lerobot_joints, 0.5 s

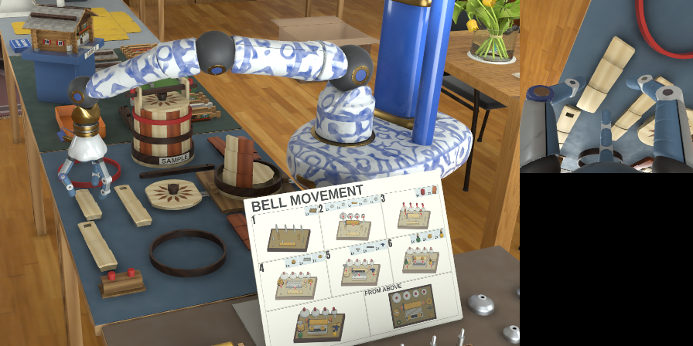R joints 20 75 -41 54 45 64 143, 557 -374 46, 1 0 -100, -94 33 -1, 68, tips 0 -42 146, 36 21 146, -37 21 146. Torso joints 575. Base. Camera 1388 1047 899, -63 -63 -44, -72 69 4
{"j1.pos": 20.0, "j2.pos": 75.1, "j3.pos": -41.1, "j4.pos": 53.7, "j5.pos": 45.2, "j6.pos": 63.6, "j7.pos": 143.0, "grip.pos": 48, "thumb_x.pos": 0.0, "thumb_y.pos": -42.0, "thumb_z.pos": 146.4, "index_x.pos": 36.0, "index_y.pos": 20.8, "index_z.pos": 146.3, "middle_x.pos": -36.5, "middle_y.pos": 20.6, "middle_z.pos": 146.2, "t1.pos": 575.0, "forward.pos": 0.0, "left.pos": 0.0, "turn_left.pos": 0.0}

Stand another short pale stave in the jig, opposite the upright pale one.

{"j1.pos": 20.6, "j2.pos": 78.1, "j3.pos": -40.0, "j4.pos": 52.7, "j5.pos": 45.8, "j6.pos": 61.3, "j7.pos": 143.0, "grip.pos": 48, "thumb_x.pos": 0.0, "thumb_y.pos": -42.1, "thumb_z.pos": 146.4, "index_x.pos": 35.9, "index_y.pos": 21.4, "index_z.pos": 146.2, "middle_x.pos": -36.6, "middle_y.pos": 20.7, "middle_z.pos": 146.2, "t1.pos": 575.1, "forward.pos": -0.1, "left.pos": 0.2, "turn_left.pos": 0.0}
